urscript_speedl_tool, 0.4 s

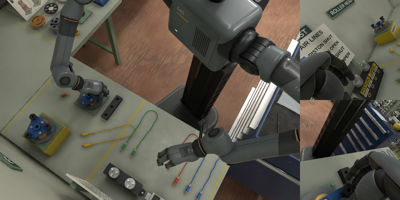R -263 1075 505, 0 100 -1, 100 0 2, 36, tips 17 21 123, 26 73 125, 6 72 124, -13 40 67. L 57 953 167, -34 93 -16, 90 37 22, 36, tips 17 -21 124, 26 -73 125, 6 -73 125, -13 -40 67. Camera 2023, -1 92 40, 100 1 0

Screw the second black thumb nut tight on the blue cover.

speedl(in_tool([0.002, 0.001, 0.000, -0.01, 0.00, -1.98]), a=5) # right
rq_move(160) # right
set_thumb([0.000, 0.000, 0.000]) # right
set_index([0.000, 0.000, 0.000]) # right
set_middle([0.000, 0.000, 0.000]) # right
set_ring([0.000, 0.000, 0.000]) # right
speedl(in_tool([0.000, 0.000, 0.000, 0.00, 0.00, 0.00]), a=5) # left
rq_move(162) # left
set_thumb([0.000, 0.000, 0.000]) # left
set_index([0.000, 0.000, 0.000]) # left
set_middle([0.000, 0.000, 0.000]) # left
set_ring([0.000, 0.000, 0.000]) # left
